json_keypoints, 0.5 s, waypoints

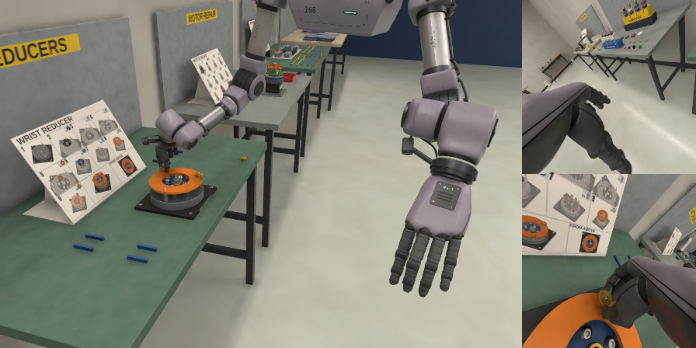R 335 -454 93, -1 0 -100, -50 -86 0, 17, tips 11 31 123, 22 68 125, 5 57 123, -12 43 55, -28 41 51. L 591 425 299, 0 0 -100, -100 0 0, 96, tips 15 12 123, 26 -105 124, 5 -106 125, -16 -106 122, -40 -102 103. Base. Camera 1125 490 692, -73 -50 -46, -57 82 3
{"right": {"points": [336.3, -454.3, 212.6, 344.7, -437.9, 92.6, 326.0, -470.1, 92.7], "thumb": [11.2, 30.6, 123.1], "index": [22.4, 68.3, 124.5], "middle": [5.0, 57.5, 123.1], "ring": [-11.8, 43.3, 55.4], "little": [-27.8, 40.5, 50.7]}, "left": {"points": [591.5, 425.3, 419.4, 533.4, 425.4, 299.5, 649.4, 425.4, 299.4], "thumb": [15.1, 12.0, 123.1], "index": [25.9, -105.4, 124.4], "middle": [5.0, -106.2, 125.3], "ring": [-16.1, -106.3, 121.7], "little": [-39.7, -102.0, 103.2]}, "base": [0.0, 0.0, 0.000]}

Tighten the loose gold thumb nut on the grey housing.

{"right": {"points": [340.6, -456.4, 213.5, 338.9, -428.2, 93.4, 341.4, -485.1, 93.5], "thumb": [15.1, 22.8, 124.3], "index": [22.6, 74.9, 125.5], "middle": [5.0, 73.3, 125.1], "ring": [-11.6, 39.9, 64.2], "little": [-27.6, 37.4, 58.8]}, "left": {"points": [592.5, 424.7, 419.9, 534.6, 424.7, 299.9, 650.6, 424.7, 299.9]}, "base": [0.0, 0.4, 0.001]}
